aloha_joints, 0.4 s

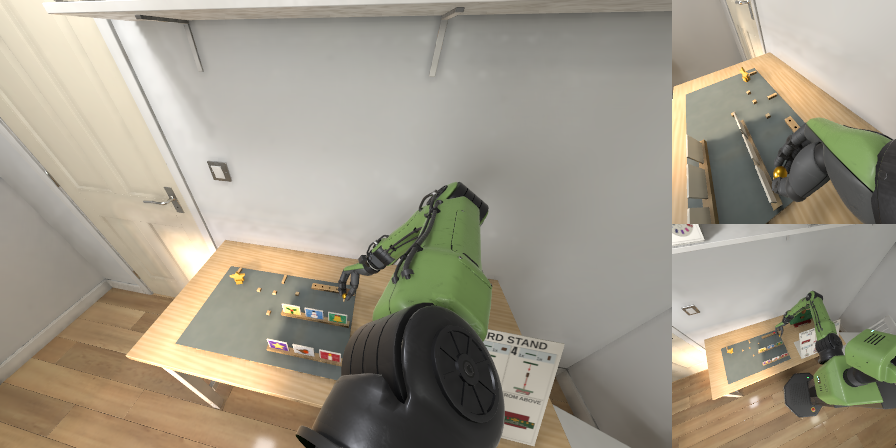R joints -61 87 82 21 135, 290 -492 143, -2 62 -78, 82 -43 -36, 13, tips 15 31 124, 25 60 125, 7 60 125, -10 43 55. Torso joints 843. Base. Head -60 39. Camera 92 -76 829, 39 -68 -63, -87 -50 0
[-1.066, 1.517, 1.436, 0.370, 2.348, 0.14, 0.015, 0.031, 0.124, 0.025, 0.060, 0.125, 0.007, 0.060, 0.125, -0.010, 0.043, 0.055, 0.843, 0.000, 0.000, 0.000, -1.053, 0.677]

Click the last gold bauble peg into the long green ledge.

[-1.065, 1.517, 1.436, 0.370, 2.348, 0.00, 0.017, 0.045, 0.120, 0.023, 0.054, 0.123, 0.006, 0.053, 0.122, -0.010, 0.042, 0.056, 0.843, 0.000, 0.000, -0.208, -1.051, 0.677]
